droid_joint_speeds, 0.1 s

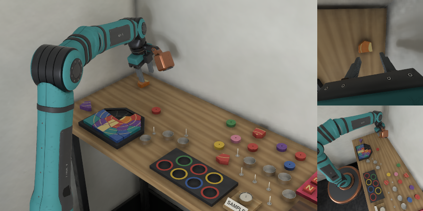R joints -23 14 92 -7 62 110, 785 281 57, 24 -2 -97, 97 11 23, 55. Camera -423 -929 992, 61 58 -54, 67 -74 -3

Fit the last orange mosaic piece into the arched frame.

[0.01, 0.18, -0.24, 0.22, 0.48, 0.06, 0.50]
